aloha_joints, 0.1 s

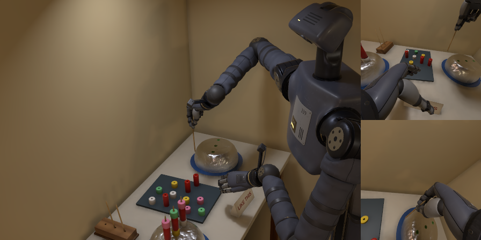R joints -9 90 -14 132 31 -86 119, 400 -463 1047, 16 -6 -99, 42 -90 13, 0, tips 15 41 124, 16 57 126, 4 54 125, -10 40 66, -22 39 60. L joints 22 11 -87 111 -11 -58 100, 270 -198 926, -14 -65 -75, -98 22 0, 96, tips 15 12 123, 21 -106 124, 4 -106 125, -13 -107 122, -28 -104 102. Torso joints 827. Camera 559 1065 1907, -6 -88 -48, -99 11 -7
[0.393, 0.200, -1.513, 1.941, -0.191, -1.016, 1.746, 1.00, 0.015, 0.012, 0.123, 0.021, -0.106, 0.124, 0.004, -0.106, 0.125, -0.013, -0.107, 0.122, -0.028, -0.104, 0.102, -0.162, 1.574, -0.237, 2.303, 0.537, -1.500, 2.082, 0.00, 0.015, 0.041, 0.124, 0.016, 0.057, 0.126, 0.004, 0.054, 0.125, -0.010, 0.040, 0.066, -0.022, 0.039, 0.060, 0.827]

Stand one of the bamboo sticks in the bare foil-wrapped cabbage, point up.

[0.391, 0.199, -1.514, 1.940, -0.195, -1.017, 1.747, 1.00, 0.015, 0.012, 0.123, 0.021, -0.106, 0.124, 0.004, -0.106, 0.125, -0.013, -0.107, 0.122, -0.028, -0.104, 0.102, -0.142, 1.819, -0.412, 2.388, 0.600, -1.395, 2.359, 0.00, 0.014, 0.043, 0.124, 0.016, 0.056, 0.125, 0.005, 0.053, 0.125, -0.010, 0.041, 0.066, -0.021, 0.039, 0.059, 0.827]
